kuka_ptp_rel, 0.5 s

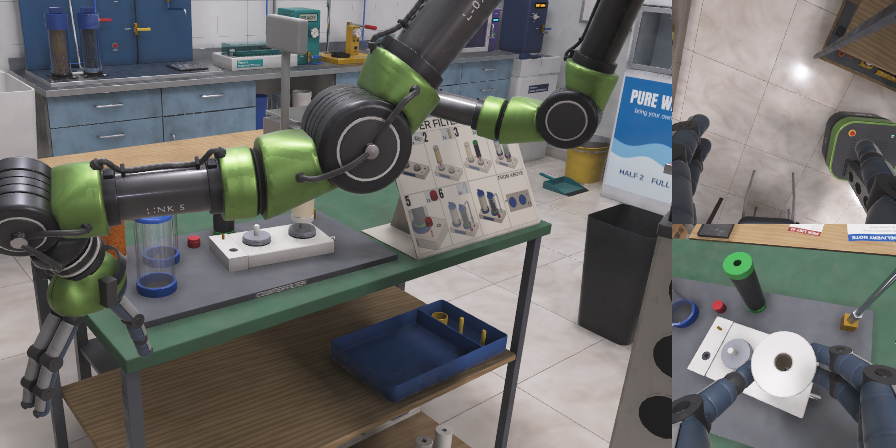R joints -9 6 91 39 -60 79, 636 -83 182, 60 -1 -80, -3 -100 -1, 41, tips 0 -29 145, 12 29 147, -12 29 147. L joints 51 30 57 26 -115 43, 440 591 136, 3 3 -100, -2 -100 -3, 126, tips 0 75 145, 12 -74 147, -12 -74 147. Torso joints 835. Base. Camera -166 1003 605, 52 -77 -37, -82 -57 4

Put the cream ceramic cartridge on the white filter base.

R: PTP_REL {A1 -0.01, A2 -0.13, A3 -1.35, A4 0.56, A5 1.14, A6 -1.08}
R: GRIP(26.0)
